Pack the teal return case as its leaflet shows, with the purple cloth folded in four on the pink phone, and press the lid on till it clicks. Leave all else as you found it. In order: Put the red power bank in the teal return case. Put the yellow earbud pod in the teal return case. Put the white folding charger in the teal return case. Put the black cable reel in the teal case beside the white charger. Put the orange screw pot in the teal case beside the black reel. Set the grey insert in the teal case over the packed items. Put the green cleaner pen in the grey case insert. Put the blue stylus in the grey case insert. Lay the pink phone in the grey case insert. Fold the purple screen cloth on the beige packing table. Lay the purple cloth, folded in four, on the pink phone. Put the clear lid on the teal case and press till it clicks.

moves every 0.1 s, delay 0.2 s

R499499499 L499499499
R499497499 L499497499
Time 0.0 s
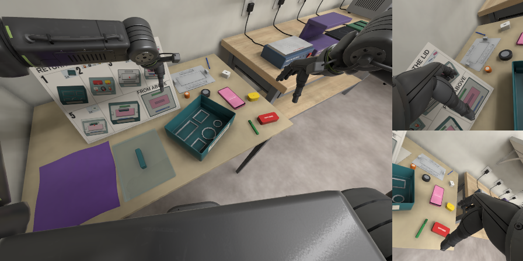C557 R573572334500600500487500599081t513490603i518589604m503590605r489590602l476588586e629545259 L470583357500600500513500401081t513510603i518411604m503410605r489410602l476412586e411527291

R499492499e500491501 L499492499e501493501
R499484498e500483501 L499484499e500485501
R499475498e500475501 L499476498e500476501
R499469498e500471501 L499470498e500472500
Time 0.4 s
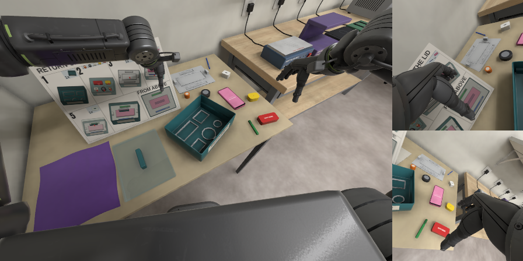C558 R573572334500600500487500599081t513490603i518589604m503590605r489590602l476588586e629546259 L470582357500600500513500401081t513510603i518411604m503410605r489410602l476412586e411527290

R499466499e499469502 L499466498e501470500
R499467499e499469502 L499467499e501471500
R499469499e499470501 L499469499e501473500
R499474499e500473501 L499474499e501476501
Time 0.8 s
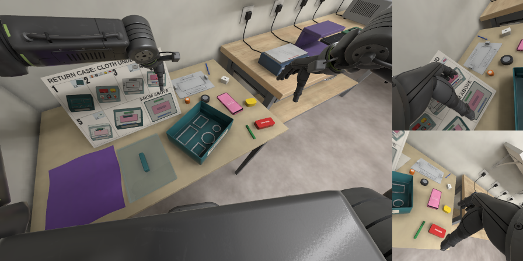C557 R573571334500600500487500599081t513490603i518589604m503590605r489590602l476588586e629546260 L470582357500600500513500401081t513510603i518411604m503410605r489410602l476412586e411528290

R499475499e500474501 L499475499e501476501
R499474498e500474501 L499475499e501475501
R499473498e500473501 L499474499e501475501
R499474498e500473500 L499475498e501475501
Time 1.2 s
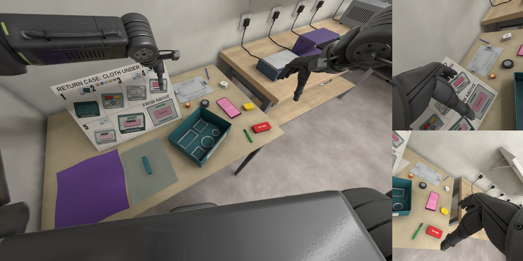C557 R573571334500600500487500599081t513490603i518589604m503590605r489590602l476588586e629546260 L470581357500600500513500401081t513510603i518411604m503410605r489410602l476412586e411527290

R499480499e500475500 L499479498e501477501
R499487499e500483500 L499487499e501484501
Le500493501
hold
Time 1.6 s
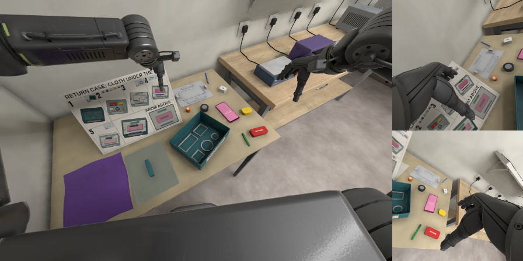C557 R573572334500600500487500599081t513490603i518589604m503590605r489590602l476588586e629546260 L470582357500600500513500401081t513510603i518411604m503410605r489410602l476412586e411527290

hold
hold
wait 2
R496499498499501503500
R489501496497502509500
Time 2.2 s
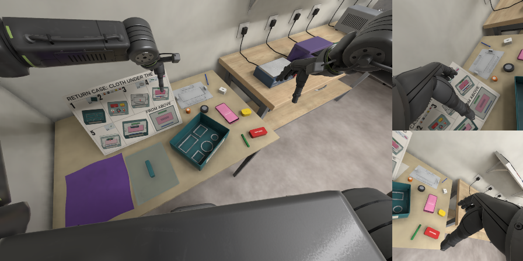C557 R573573334500600500487500599081t513490603i518589604m503590605r489590602l476588586e629545259 L470583357500600500513500401081t513510603i518411604m503410605r489410602l476412586e411527291

R479503494494505518500
R468504491489509528500
R458502489483513538500 L499499498
R451497488477519547500
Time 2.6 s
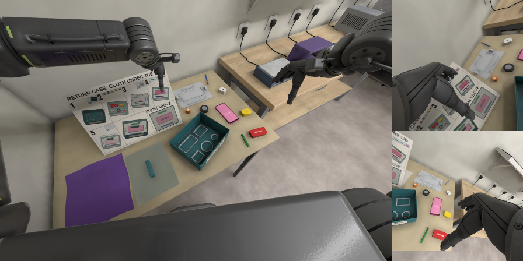C557 R568573333486599495491503600081t513490603i518589604m503590605r489590602l476588586e629545259 L470583357500600500513500401081t513510603i518411604m503410605r489410602l476412586e411527291

R447488489469525555500
R448478493460531562500
R454467501451537568500
R466460513441543572500
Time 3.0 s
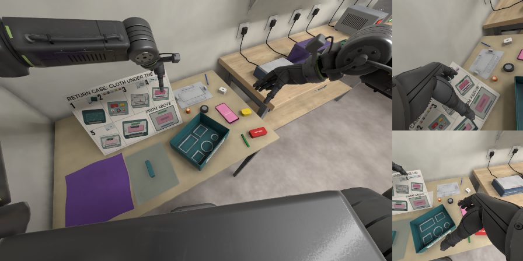C557 R549571329432570479505533594081t513490603i518589604m503590605r489590602l476588586e629545260 L470583357500600500513500401081t513510603i518411604m503410605r489410602l476412586e411527290

R483459528432547575500
R502466543424549576500
R522482555418550577500
R540503560414551578500
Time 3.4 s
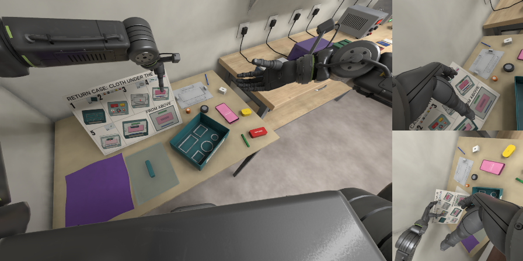C557 R537555336402481509487588546081t513490603i518589604m503590605r489590602l476588586e629547261 L470583357500600500513500401081t513510603i518411604m503410605r489410602l476412586e411527290

R553528557412552579500
R560552547414552578500
R560571531418553575500
R556583512423554571500
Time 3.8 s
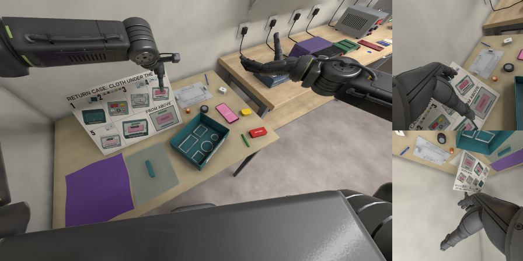C557 R553557359469470590416554489081t513490603i518589604m503590605r489590602l476588586e628548261 L470583357500600500513500401081t513510603i518411604m503410605r489410602l476412586e411527290

R548587494429555564500
R538585479435554557500
R529576469443552548500
R520564464450548539500
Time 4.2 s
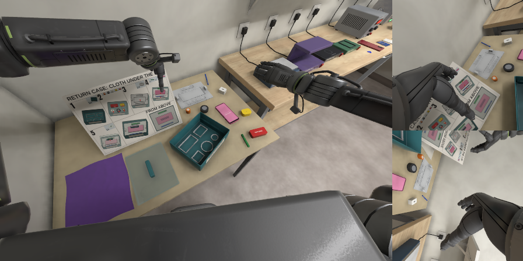C557 R574588364520559578410480538081t513490603i518589604m503590605r489590602l476588586e628550261 L470583357500600500513500401081t513510603i518411604m503410605r489410602l476412586e411527290

R513551463458541531500
R507538467467534523500
R504526473476525515500
R501515482485516509500
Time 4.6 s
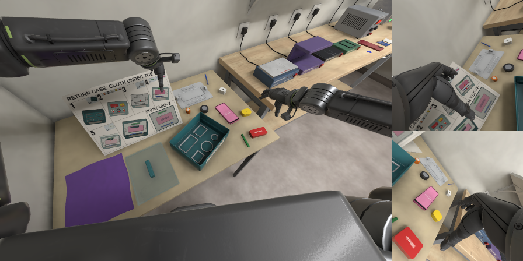C557 R581612350509598519458486590081t513490603i518589604m503590605r489590602l476588586e628551262 L470583357500600500513500401081t513510603i518411604m503410605r489410602l476412586e411527290

R500507491492508504500
hold
hold
hold
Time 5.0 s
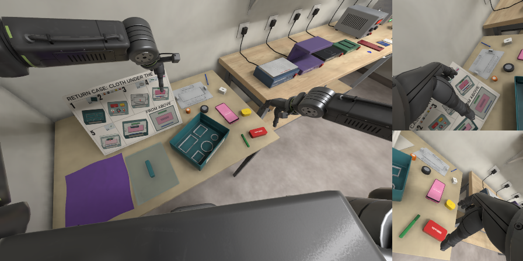C557 R581618344500600500477500597081t513490603i518589604m503590605r489590602l476588586e628551262 L470583357500600500513500401081t513510603i518411604m503410605r489410602l476412586e411527290

hold
hold
R499498498
R498498497
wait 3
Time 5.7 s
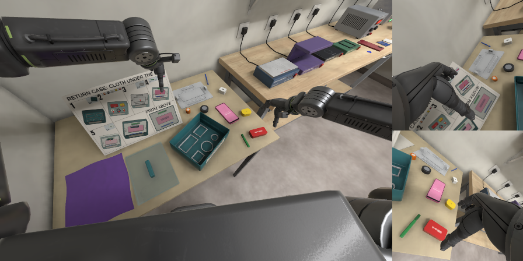C557 R581618343500600500477500597081t513490603i518589604m503590605r489590602l476588586e628551262 L470583357500600500513500401081t513510603i518411604m503410605r489410602l476412586e411527290

hold
Ri499500500m500496500r500499500
Ri498500500m500476497r500485501l500495502
Ri496500500m501455480r500459492l503472506
Ri496500500m501456466r502448467l506450491
Rm501475463r502463458l505453467
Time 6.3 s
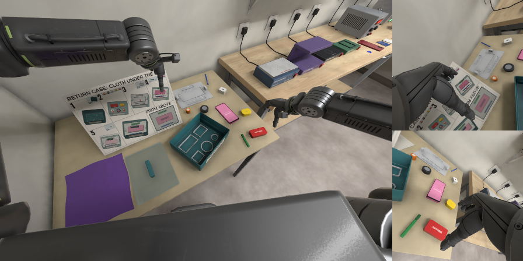C557 R581618343500600500477500597081t513490603i517589604m503581605r489585603l476586587e628551262 L470583357500600500513500401081t513510603i518411604m503410605r489410602l476412586e411527290

Rr502486468l502475462
Rm501498491l501496475
Rm500499497r500499494
R500501500t500502501i500498501r500501495l500501496
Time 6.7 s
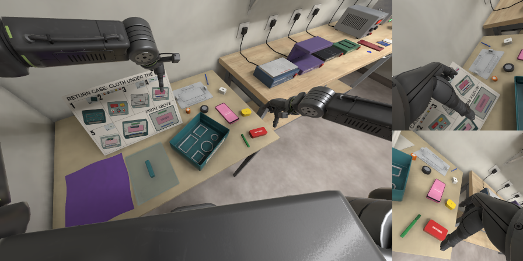C557 R581618343500600500477500597061t513489603i513588604m505537565r491533563l481531560e628551262 L470583357500600500513500401081t513510603i518411604m503410605r489410602l476412586e411527290

R503515502500498500500t500507501i500492501
R506533506500497500500t500512501i500488501
R508546508500496500500t500512501i500495500
R508550508501497500500i500496500
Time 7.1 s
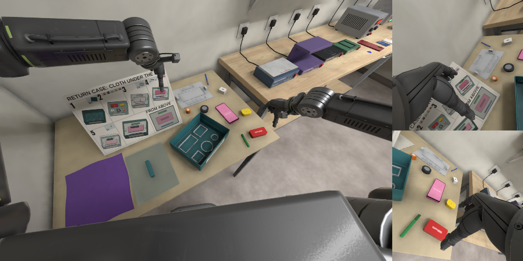C557 R582619344500600500477500597056t513491604i513584605m505536562r492534556l482533550e628551263 L470583357500600500513500401081t513510603i518411604m503410605r489410602l476412586e411527290

R506546506501498500500
R503538502t500502500i500489500m500500499l501500500
R501525500t500496499i500499500m501500500
R500513498t500502500i500497500
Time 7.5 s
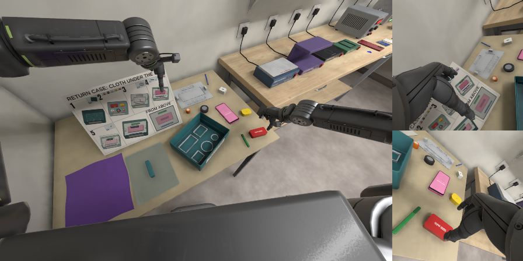C558 R584636347500600500473500596040t513504605i513576606m505536562r492534555l482533550e625553270 L470583357500600500513500401081t513510603i518411604m503410605r489410602l476412586e411527290

Rt500500499i500504500m500500501
R499500499
hold
hold
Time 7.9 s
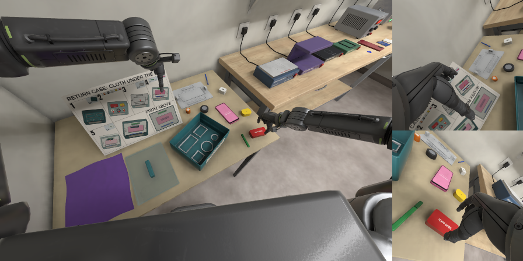C557 R585643347500600500472500596037t513504605i513572606m506536562r492534555l482533550e624555273 L470583357500600500513500401081t513510603i518411604m503410605r489410602l476412586e411526290

hold
R499510498
R499520498
R500523498
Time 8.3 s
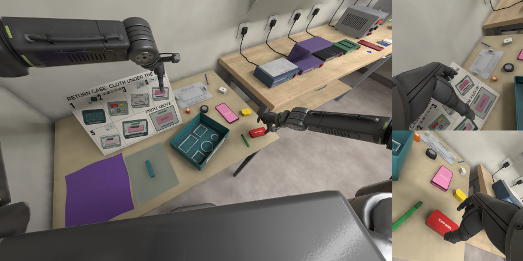C557 R585643347500600500473500596039t513504604i513574606m505536563r492534555l482533550e624555273 L470583357500600500513500401081t513510603i518411604m503410605r489410602l476412586e411527290

R500520499
R499516499
R499514498
R499509498
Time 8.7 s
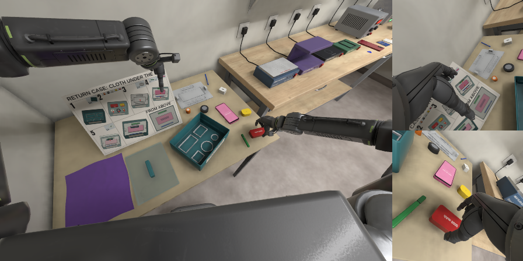C557 R585651347500600500472500596039t513504604i513574606m505536563r492534555l482533550e622558276 L470583357500600500513500401081t513510603i518411604m503410605r489410602l476412586e411527290

hold
hold
hold
Rt500503500i500499500
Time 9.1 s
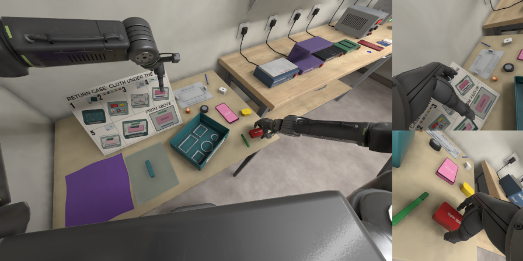C557 R585654347500600500472500596039t513504604i513574606m505536563r492534555l482533550e621560277 L470583357500600500513500401081t513510603i518411604m503410605r489410602l476412586e411526290

Rt500505500i500497500
Rt500505500
Rt500504500i500497500
Rt500504500i500497500
Rt500504500i500496500
Rt500504500
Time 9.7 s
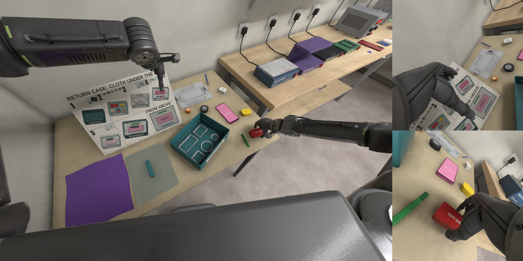C557 R585654347500600500472500596032t513509604i513571606m505536563r492534555l482533550e621560277 L470583357500600500513500401081t513510603i518411604m503410605r489410602l476412586e411527290

Rt500504500i500496500
Rt500504500i500495500
Rt500504500i500495500
Ri500495499m500500499
Rt500512498i501487498m500500498r500500498l500500499
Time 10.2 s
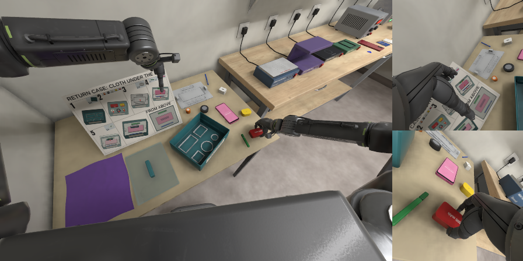C557 R585654347500600500473500596025t513514605i513566606m505536563r492534555l482533550e621560277 L470583357500600500513500401081t513510603i518411604m503410605r489410602l476412586e411527290

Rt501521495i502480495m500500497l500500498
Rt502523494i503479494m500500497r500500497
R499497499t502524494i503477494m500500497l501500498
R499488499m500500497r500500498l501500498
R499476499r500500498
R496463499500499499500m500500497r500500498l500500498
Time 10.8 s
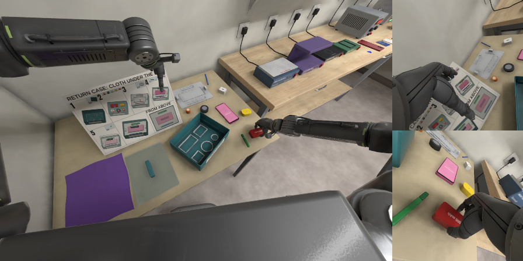C557 R585654347500600500472500596022t513515604i514564605m505537559r492534552l482533548e621560277 L470583357500600500513500401081t513510603i518411604m503410605r489410602l476412586e411527290

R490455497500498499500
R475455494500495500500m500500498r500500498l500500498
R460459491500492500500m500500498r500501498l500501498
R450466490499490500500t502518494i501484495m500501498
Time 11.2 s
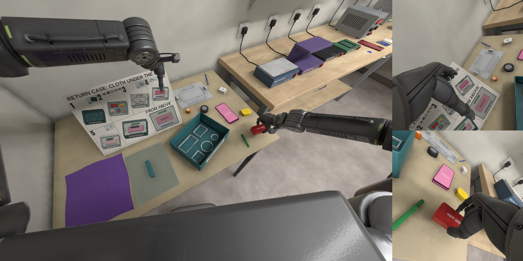C557 R584643347500600500472500596022t512515605i514564605m505537555r492534550l482533545e624556273 L470583357500600500513500401081t513510603i518411604m503410605r489410602l476412586e411526290

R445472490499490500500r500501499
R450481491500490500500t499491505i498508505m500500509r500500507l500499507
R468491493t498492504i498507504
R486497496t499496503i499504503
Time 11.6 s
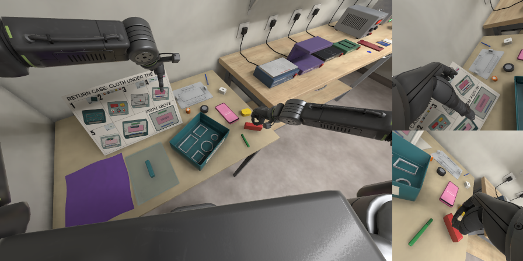C557 R569630344501600500462500592000t514536600i515544601m505537553r492534548l482534543e624553274 L470583357500600500513500401081t513510603i518411604m503410605r489410602l476412586e411527290

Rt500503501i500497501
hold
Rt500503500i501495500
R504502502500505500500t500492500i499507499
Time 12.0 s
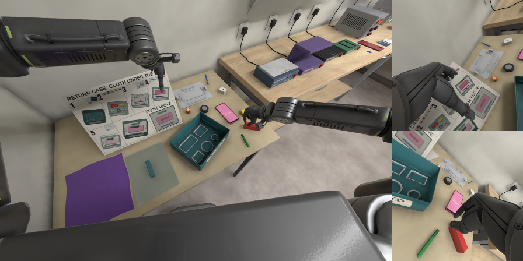C557 R561628342501600500457500590001t513530604i513549606m505537562r492534555l482533550e623553276 L470583357500600500513500401081t513510603i518411604m503410605r489410602l476412586e411526290

R511506508500512500500t500486500i499514499
R517509512500518500500t500482500i499519500
R520510514500521500500t500484500i500517500
R521510514501521500500t500489500i500510500
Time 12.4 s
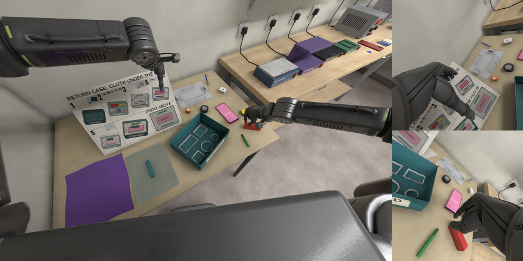C557 R562629344500600500462500592007t513525605i513553605m505537562r492534555l482533550e622553277 L470583357500600500513500401081t513510603i518411604m503410605r489410602l476412586e411527290

R521511514501521500500
R521510515501522500500
R521511514500522500500
R519512513500519500500
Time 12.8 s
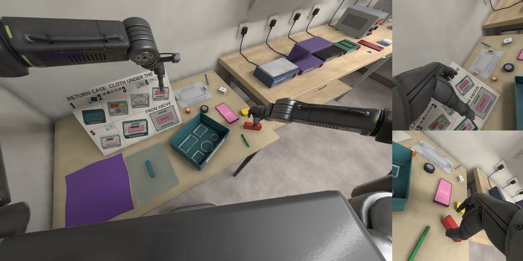C557 R570633349500600500487500599031t513510605i513569605m505537562r492534555l482533550e621555278 L470583357500600500513500401081t513510603i518411604m503410605r489410602l476412586e411526290

R515514510500516499500
R510517506500511499500
R504520503
R501521500e493507509
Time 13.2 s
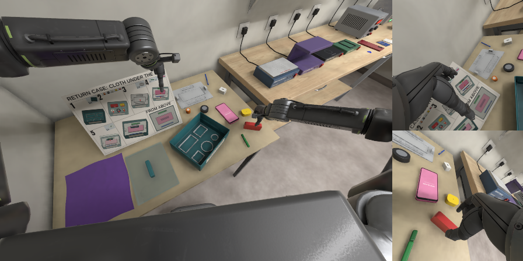C557 R577638354500600500511500599031t513509605i513569605m505537562r492534555l482533550e619558281 L470583357500600500513500401081t513510603i518411604m503410605r489410602l476412586e411526290

R499520499e493506509
R499517499
R499514499
R499509499
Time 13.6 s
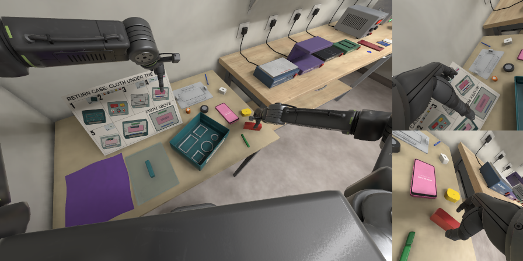C557 R578646355500600500516500599031t513509605i513569605m505537562r492534555l482533550e617561284 L470583357500600500513500401081t513510603i518411604m503410605r489410602l476412586e411527290

R499506498
hold
hold
hold
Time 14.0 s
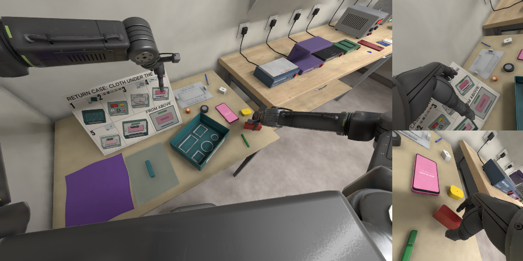C557 R578650355500600500516500599031t513509605i513569605m505537562r492534555l482533550e616562285 L470583357500600500513500401081t513510603i518411604m503410605r489410602l476412586e411526290

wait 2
R500500499t500505500i500497500
R501500499501500501500t500506500i500495500
Ri500495500
R501499499501500500500t500505500i500495500
R501496498503500499500t500504500i500495500
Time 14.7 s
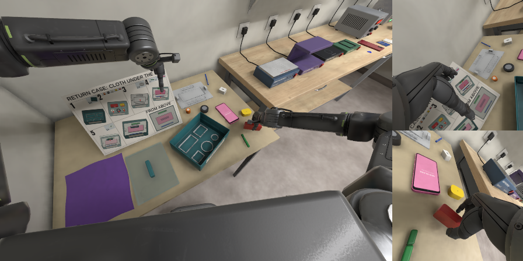C557 R578650355500600500516500599025t513513605i513566605m505537562r492534555l482533550e616563285 L470583357500600500513500401081t513510603i518411604m503410605r489410602l476412586e411526290

R501494497507500498500t500504500i500495500
R501495496513500498500t500505500i500495500
R502497495518500497500t500505500i500495500
R503499494521500497500t500505500i500495500
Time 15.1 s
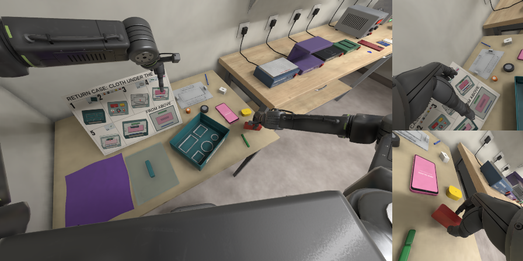C558 R579649355501600505516494599018t513518605i513560605m505537562r492534555l482533550e617563284 L470583357500600500513500401081t513510603i518411604m503410605r489410602l476412586e411526290

R503500494522500497500t500505500i500495500
R502500494522500497500t500505500i500499500
R502501494522500496500
R502501495522500496500t500506498i501491498m500500499l500500499e496514499
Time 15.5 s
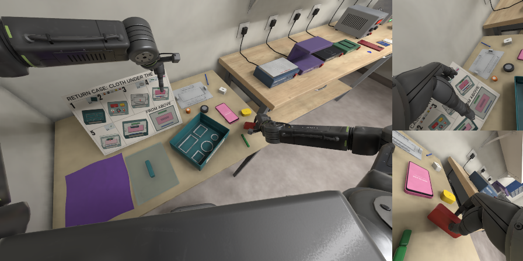C557 R580649354505595530515470594010t513524605i513555606m505537562r492534555l482533550e619567280 L470583357500600500513500401081t513510603i518411604m503410605r489410602l476412586e411526290

R502501495521500497500t500512496i502484495m500500497r500500497l500500498
R501503496516499498500t501517494i503479493l501500498
R501506497510500498500i503482493m500500497l501500498
R500505498t502518494m500500497r500500498l501500498
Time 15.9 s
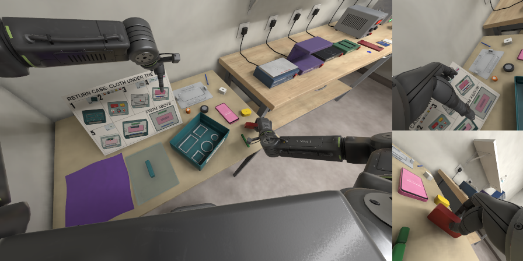C557 R581649353508584553513446583008t513525605i513553605m505537560r492534554l482533549e618572278 L470583357500600500513500401081t513510603i518411604m503410605r489410602l476412586e411527290

Ri503482493r500500498
R500503500500500500500i502481493m500500497r500500498l500500498
hold
Rm500500498r499500498l500500498
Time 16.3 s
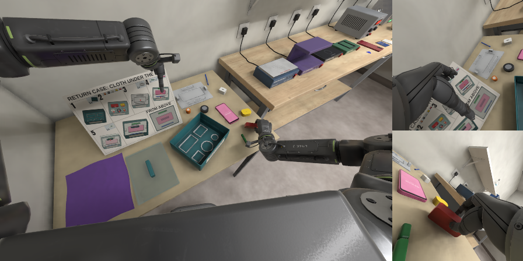C557 R582650353509581559513441580006t513527604i514554605m505537557r492534551l483533547e617574279 L470583357500600500513500401081t513510603i518411604m503410605r489410602l476412586e411527291

Rt502512496i503485495r500500498
R501503499t501504499i501495499r500501500l501500500
R501503498t500499500i500501500m500500501r500500501l500500501
R500502496t500498500
R499501494t500497500i500501499
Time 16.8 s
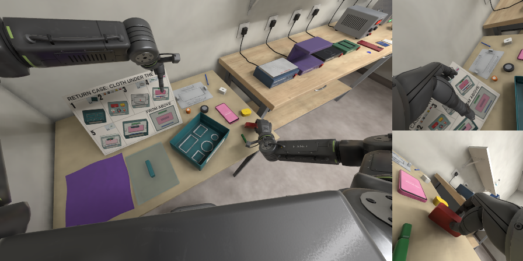C557 R582650353509581559513441579007t513527604i513556606m505537555r492534550l483533545e617574279 L470583357500600500513500401081t513510603i518411604m503410605r489410602l476412586e411527291

R499499491t500497500i500501500
R498499489t500494500i500505500m500500501r500500501l500500501
R498499489t500489500i500510500m500500502r500500503
R497499489t500485500i500514500m500500505r500500504l500500501
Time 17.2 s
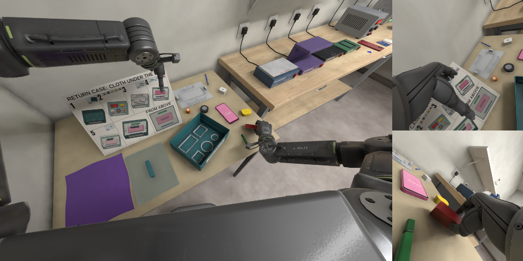C557 R581651351509581558513441580012t513523604i513558605m505537556r492534550l482533546e617575277 L470583357500600500513500401081t513510603i518411604m503410605r489410602l476412586e411527290

R498496490t500486500i500512500l500500501
R498493492t500490500m500500504l500500501
R499490496497500500500t500495500r500500501l500500501
R500488500493500501500t500499500r500500501l500500501
